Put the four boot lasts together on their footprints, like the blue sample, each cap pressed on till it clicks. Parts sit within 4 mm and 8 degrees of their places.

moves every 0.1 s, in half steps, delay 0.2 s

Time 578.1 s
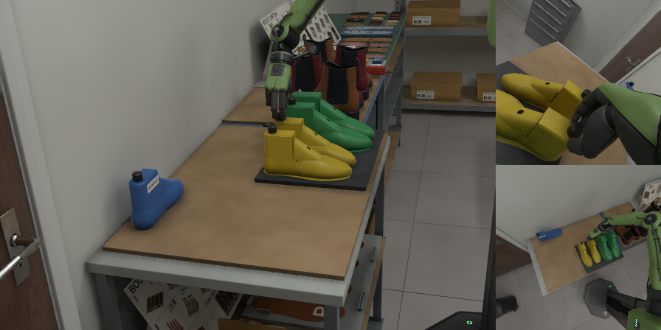C524 R511646664497600500470499405027t515526624i524568625m506568625r490542558e565546697

Rr500499505
hold
hold
R500498500r500500501
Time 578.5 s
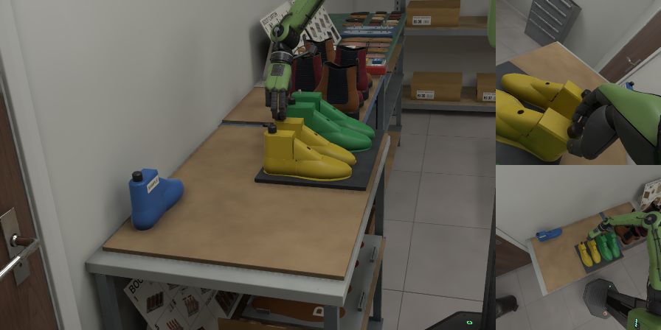C524 R511646664497600500470499405029t515525624i524569625m506569625r490540565e565546697

R500488500t500499500e500488500
R500474500e500476500
R502468498e500468500
R502476500e500476502
hold
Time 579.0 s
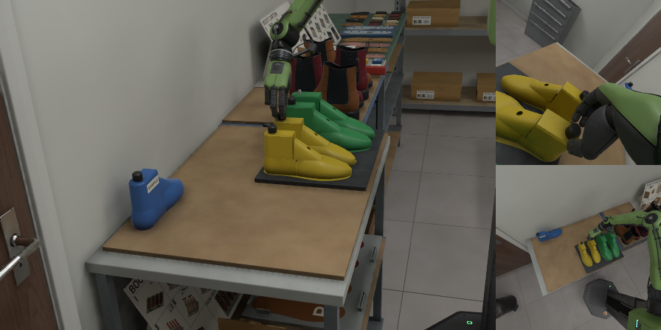C524 R511642664497600500470499405029t515525624i524569625m506569625r490540566e565542697

R500500500
hold
hold
hold
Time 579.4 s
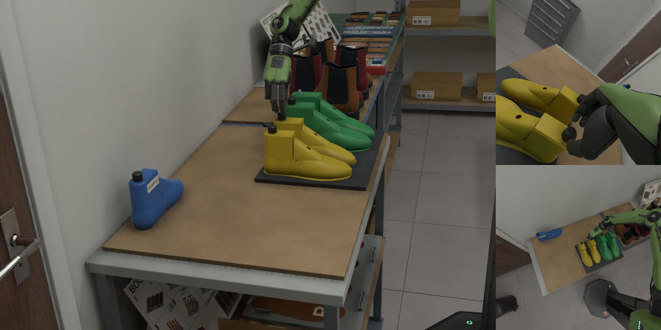C524 R511641664497600500470499405029t515524624i524569625m506569625r490540566e565541697

R499494496500500498500
R499490494501500494500
hold
hold
